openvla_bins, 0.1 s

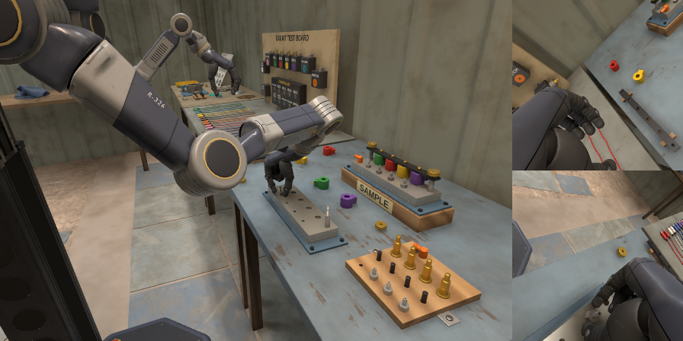R 61 51 805, 6 91 41, -73 -24 64, 11, tips 15 29 124, 15 65 126, 7 44 74, -10 40 66, -21 39 59. L -105 -267 1036, 5 91 41, -99 11 -12, 39, tips 15 -20 124, 21 -75 125, 4 -74 125, -12 -75 122, -27 -77 109. Base. Camera 425, -5 -91 -41

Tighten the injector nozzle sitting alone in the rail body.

128 128 128 127 91 110 27 128 128 128 128 128 128 128 128 128 128 128 128 128 128 128 128 128 128 128 128 128 105 128 128 128 128 128 128 128 128 128 128 128 128 128 128 128 128 128 128
